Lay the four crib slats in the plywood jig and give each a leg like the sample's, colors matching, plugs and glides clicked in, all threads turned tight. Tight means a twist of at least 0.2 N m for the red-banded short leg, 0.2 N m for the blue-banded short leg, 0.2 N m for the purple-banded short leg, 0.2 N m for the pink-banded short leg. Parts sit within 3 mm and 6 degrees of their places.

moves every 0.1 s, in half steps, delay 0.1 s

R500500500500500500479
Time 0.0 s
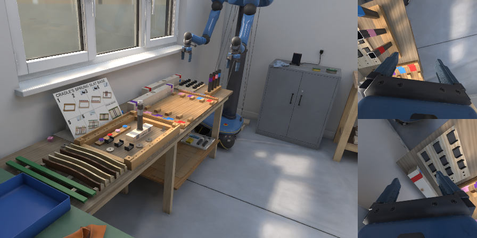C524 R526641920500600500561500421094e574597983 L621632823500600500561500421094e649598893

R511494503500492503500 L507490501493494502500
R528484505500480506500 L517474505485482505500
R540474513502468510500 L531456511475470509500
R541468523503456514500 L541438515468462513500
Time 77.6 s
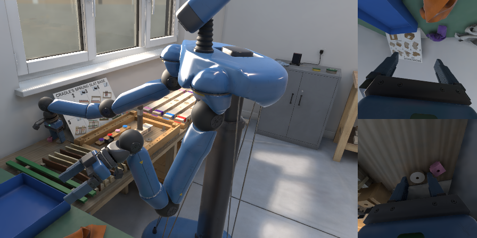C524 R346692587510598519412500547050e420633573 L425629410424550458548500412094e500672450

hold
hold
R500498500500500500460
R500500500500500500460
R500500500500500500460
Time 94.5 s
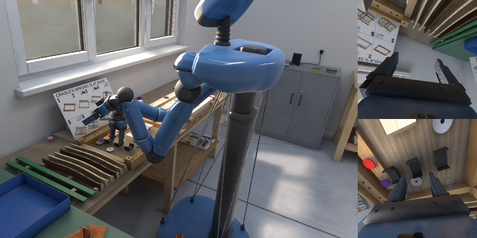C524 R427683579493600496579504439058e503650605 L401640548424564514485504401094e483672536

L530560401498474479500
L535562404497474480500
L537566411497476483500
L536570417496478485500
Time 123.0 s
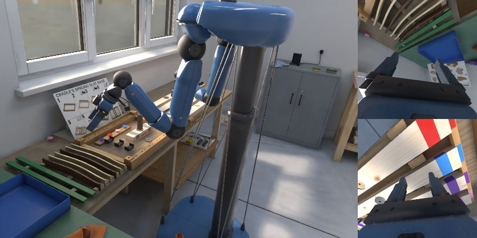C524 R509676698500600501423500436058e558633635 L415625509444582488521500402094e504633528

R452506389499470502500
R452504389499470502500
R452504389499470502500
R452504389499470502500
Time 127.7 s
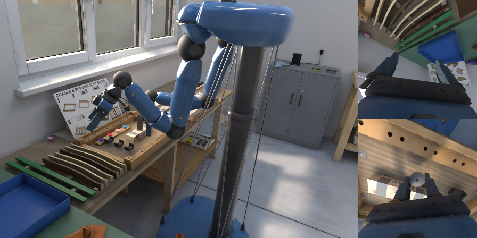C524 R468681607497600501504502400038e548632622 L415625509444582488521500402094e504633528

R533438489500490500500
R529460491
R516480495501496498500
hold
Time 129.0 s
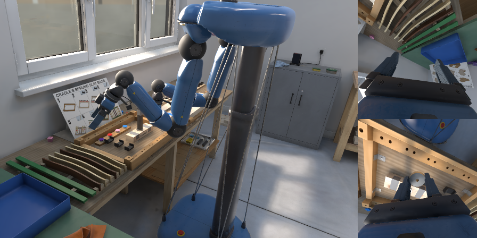C524 R477669610497600503510503401038e555632629 L416625515444582489520500402094e506633536

B504446484
B505442483
B505439482
B504437481
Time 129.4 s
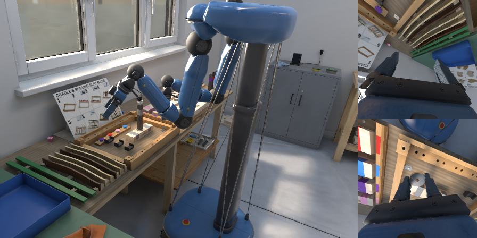C524 R488669634497600502505502400038e567632650 L423625542443582491515500401094e514633560

B504437481
B505438482
B505441483
B504445484
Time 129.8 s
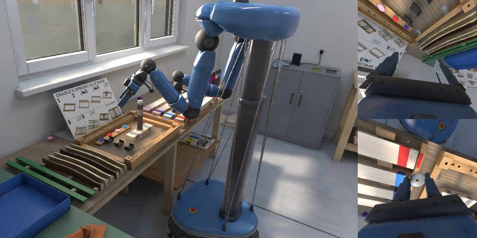C524 R506669668497600502499502400038e584632675 L435625580442582495509500400094e526633588

B504451485
B503459487
B503468490
B502476493
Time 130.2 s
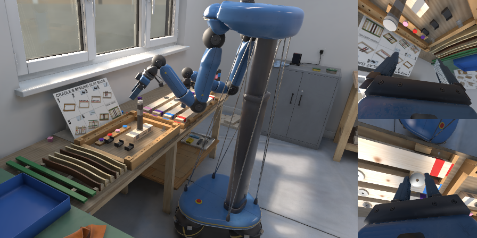C524 R520669691497600502494502400038e598632695 L445624607442582497504499400094e536633610

B501486496
B501493498
B503490497
B506476493
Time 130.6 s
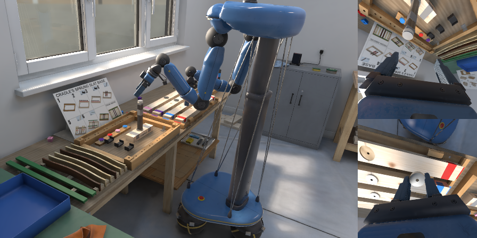C524 R525669698497600502493502400038e603632701 L449624615442582498503500400094e539633617

B508461488
B510450485
B511445484
B511447484
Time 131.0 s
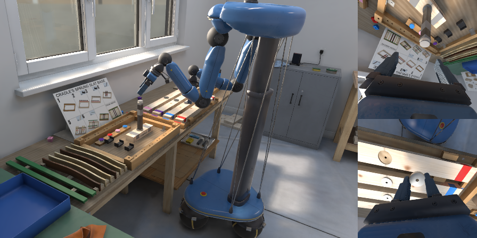C524 R530669709498600503490503401038e611632714 L452626627443582500500501400094e545633632

B510455486
B507468490
B504483495
hold
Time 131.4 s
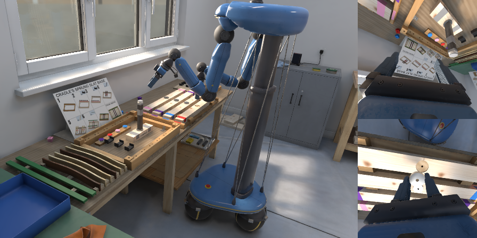C524 R546669736497600502485501401038e624632732 L464624659442581502495499400094e554633654

hold
hold
hold
hold
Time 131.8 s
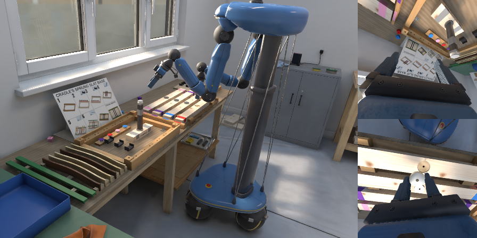C524 R545669736497600503485502401038e624632733 L463625658442582503495500400094e555633655

hold
hold
hold
hold
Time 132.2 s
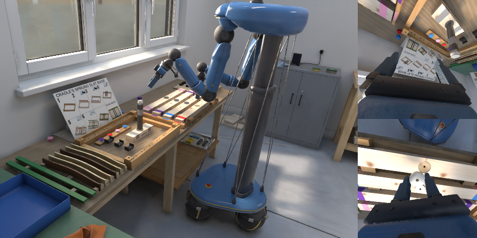C524 R546669737497600502485502401038e624632733 L464625660442582503495500400094e555633655

hold
E507503
E530512
E562524
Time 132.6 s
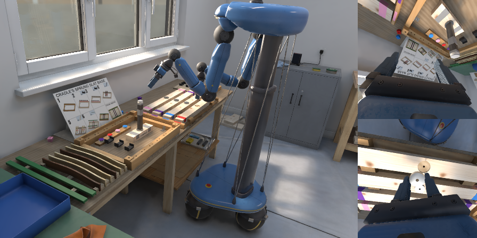C524 R546669736497600502485502401038e624632733 L464625659442582503495500400094e555633655

E593535
E611542
E610541
E590534
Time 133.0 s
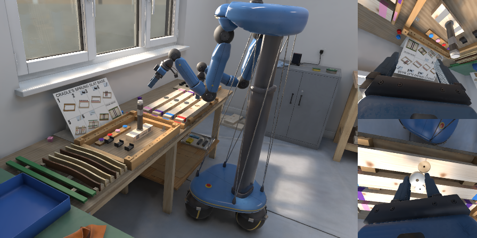C524 R546669736497600502485502401038e624632733 L464625659442582503495500400094e555633655

E556521
hold
hold
hold
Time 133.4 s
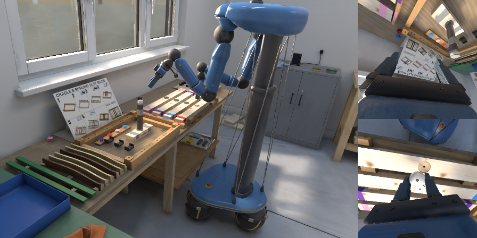C524 R546669736497600502485502401038e624632733 L464625659442582503495500400094e555633655

hold
hold
hold
R502498487499490498500
R504500475497480495500
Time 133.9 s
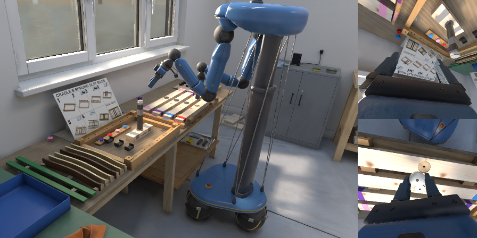C524 R546669736497600502485502401038e624632733 L464625659442582503495500400094e555633655

R504510472497476495500
R503520473496478498500
R501524483497486499500
R501524495
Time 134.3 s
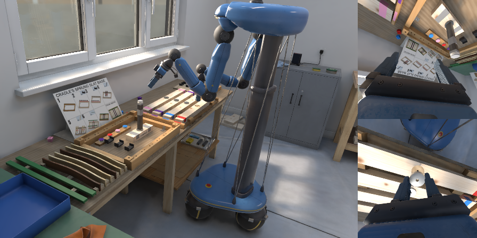C524 R547672730500600500502500400038e624632733 L464625659442582503495500400094e555633655

R502514499
hold
hold
hold
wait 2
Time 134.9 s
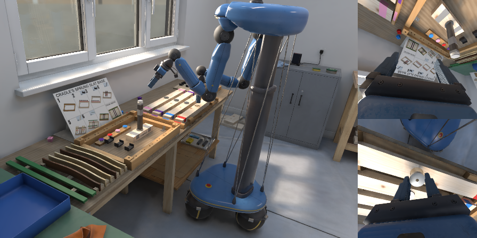C524 R547674730500600500503500400038e625632733 L464625659442582503495500400094e555633655

hold
R498514501
R499530503
R499532503
R498528501
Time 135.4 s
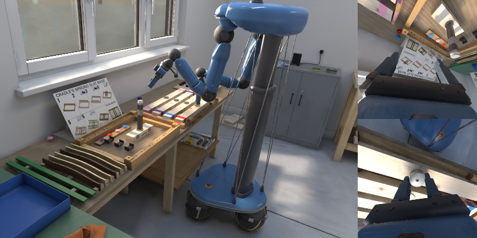C524 R547679730500600499503499400038e625632733 L464625659442582503495500400094e555633655

R500522500
R500516500
R500508500
hold
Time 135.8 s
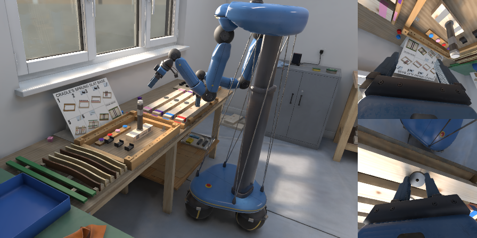C524 R547682730500600500503500400038e626632733 L464625659442582503495500400094e555633655

hold
R500506500500498500514
hold
hold
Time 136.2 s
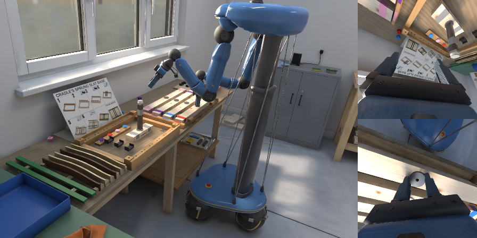C524 R547682730500600500504500400038e626632733 L464625659442582503495500400094e555633655

hold
hold
hold
hold
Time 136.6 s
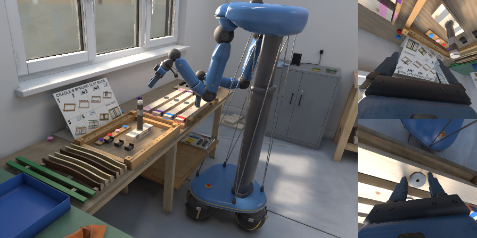C524 R547683730500600500504500400052e626633733 L464625659442582503495500400094e555633655

hold
hold
R499500498500500500460
R499500498500500500460
R499500498500500500460
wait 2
R500500500500500500460
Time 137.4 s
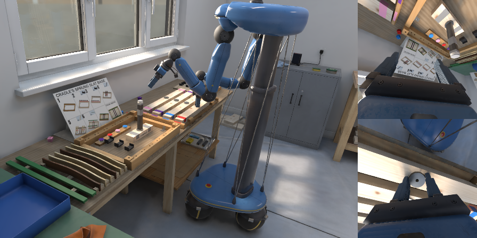C524 R547683730500600500504500400041e626632733 L464625659442582503495500400094e555633655

hold
hold
R503500501
hold
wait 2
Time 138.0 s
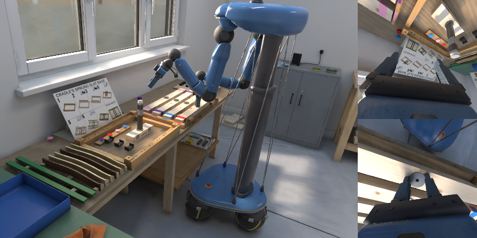C524 R547683730500600500504500400038e626633733 L464625659442582503495500400094e555633655

R500500500500500500514
hold
hold
hold
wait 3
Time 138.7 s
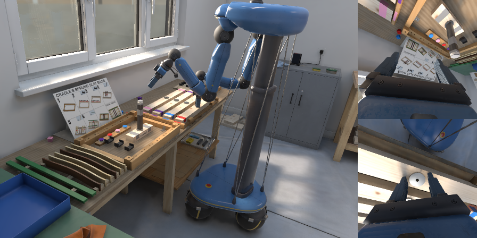C524 R547683730500600500504500400052e626633733 L464625659442582503495500400094e555633655

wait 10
R500490500
R502478503500502500494
R506464522501510502500
R511454547504520502500
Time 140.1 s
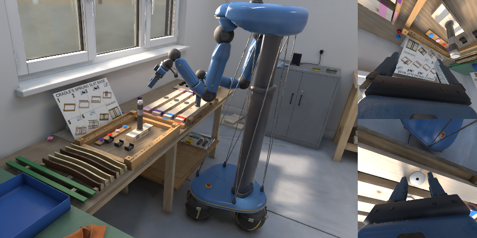C524 R547682730500600500504500400052e626633733 L464625659442582503495500400094e555633655

R515448577505530504500
R523448601508540505500
R525452613509544507500
R526456617508546509500
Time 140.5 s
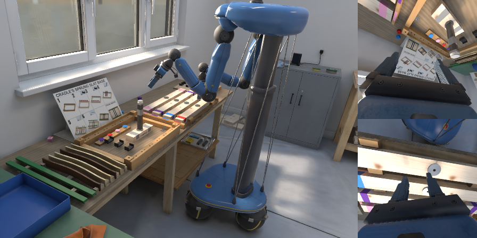C524 R550670746497600504481503402046e628633734 L464625659442582503495500400094e555633655

R525460620508548509500
R525460620509548511500
R525460620507546512500
R527458619507546512500
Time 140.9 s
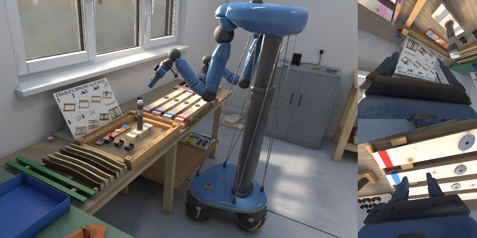C524 R556660772492599511448505415046e629633737 L464625659442582503495500400094e555633655

R527458619507546512500
R527456619505546513500
R528456618504546514500
R530456617502546515500
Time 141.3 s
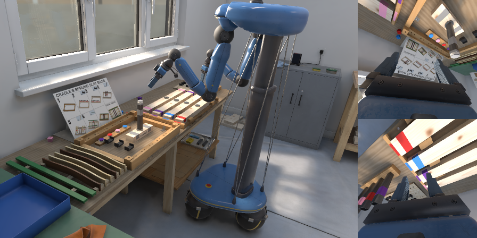C524 R562651798487598518421501438046e625632744 L464625659442582503495500400094e555633655

R532460616501544513500
R536466616497544511500
R543476616493544509500
R551486614492544507500
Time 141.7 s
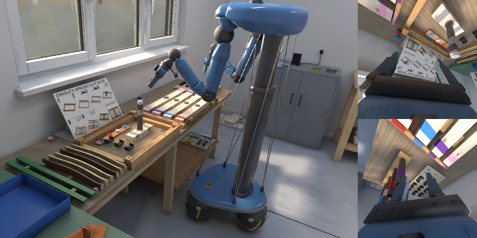C524 R569643824484596522406491468046e620628757 L464625659442582503495500400094e555633655

R558492610489544504500
R562496608485542502500
R565498606483542499500
R569496601481544495500
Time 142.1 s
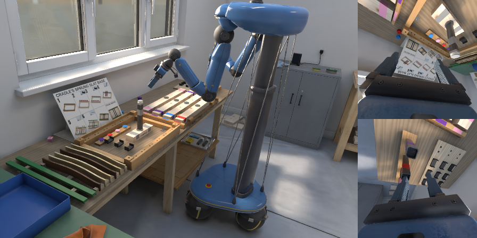C524 R580641846487597519401487498046e620621775 L464625659442582503495500400094e555633655

R571494595482542492500
R570492586483540491500
R561498571486534492500
R548506553489526493500
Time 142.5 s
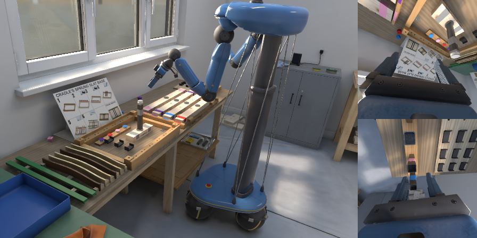C524 R597640870496600506407494535046e621607794 L464625659442582503495500400094e555633655

R527516530494514494500
R509522511498506497500
R501516502
hold
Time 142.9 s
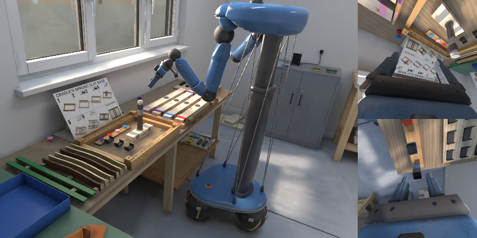C524 R604642878500600500412500547046e623600802 L464625659442582503495500400094e555633655

hold
hold
hold
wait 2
R501514497
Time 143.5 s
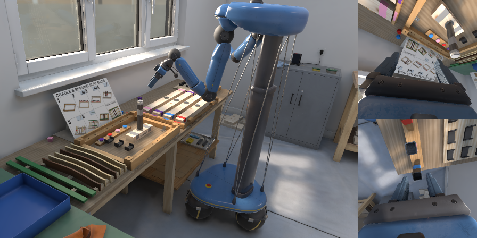C524 R604643878500600500412500548046e623600802 L464625659442582503495500400094e555633655

R501530497
R500536500
R500536500501498502500
R500538500
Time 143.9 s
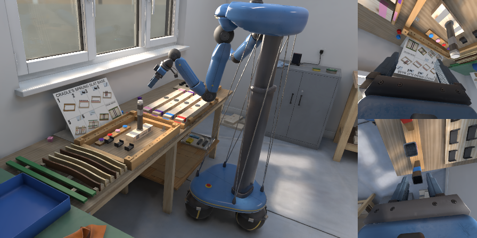C524 R604649878500600500412500548046e623601801 L464625659442582503495500400094e555633655

R502538499
R502532499
R500526500
R500516500
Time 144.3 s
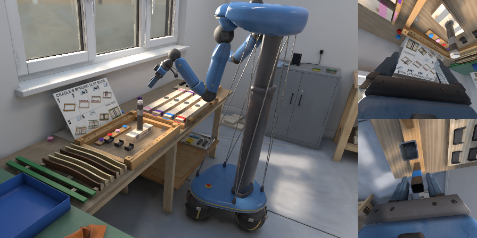C524 R604656878499600500412500547046e623602800 L464625659442582503495500400094e555633655

hold
hold
R499498498500500500460
R499498498500500500460
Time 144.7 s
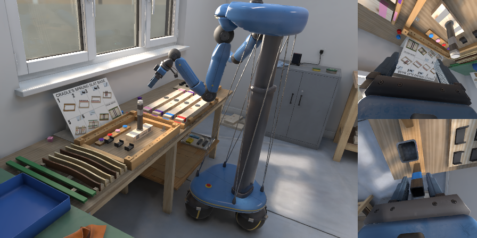C524 R604659878499600500412499547046e623602800 L464625659442582503495500400094e555633655

R500500500500500500460
hold
R500500500500500500465
hold
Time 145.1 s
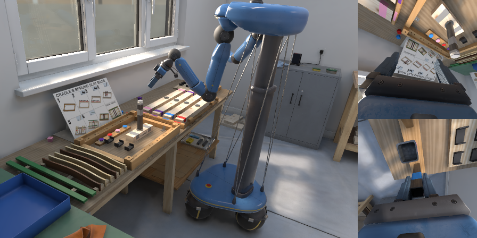C524 R604659877500600500412500547029e623602800 L464625659442582503495500400094e555633655

hold
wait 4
R500486500
R500474500
R502466499
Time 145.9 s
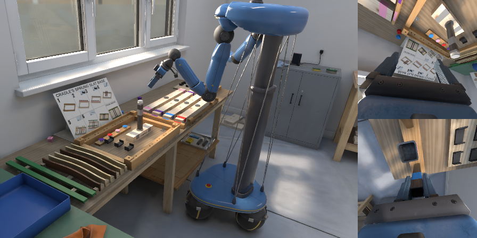C524 R604657877500600500412500547029e623602800 L464625659442582503495500400094e555633655

R497462499500496500500
R477456497503482501500
R453452491505464504500
R429458475509444507500
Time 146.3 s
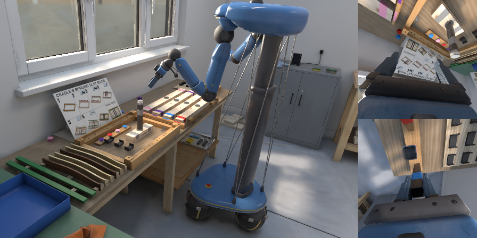C524 R601649877499600501407498538029e622602800 L464625659442582503495500400094e555633655

R417464454510428506500
R418478428510420506500
R425490410512418505500
R433500395514420503500
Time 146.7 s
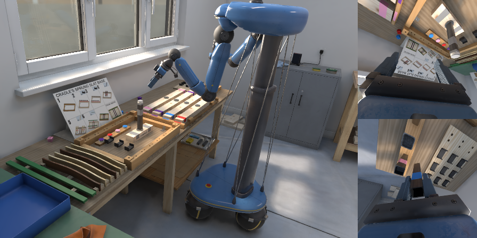C524 R583643865492599507402493483029e617608792 L464625659442582503495500400094e555633655

R436506389514420503500
R441510389514420501500
R443512389515422498500
R448510393514428496500
